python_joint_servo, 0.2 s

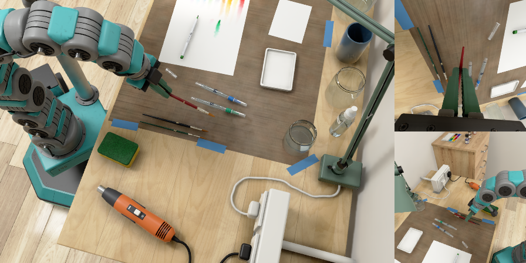R joints -53 -2 2 19 2 30 23, 293 337 847, 15 36 -92, -52 82 23, 5. Torso joints 173. Camera 765 163 1769, -33 19 -92, 50 86 0
arm.servo_j([-0.922, -0.039, 0.034, 0.330, 0.030, 0.518, 0.400])
arm.gripper.move(0.005)
torso.move(0.173)

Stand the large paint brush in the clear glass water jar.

arm.servo_j([-0.929, -0.017, 0.072, 0.288, 0.065, 0.551, 0.513])
arm.gripper.move(0.000)
torso.move(0.172)
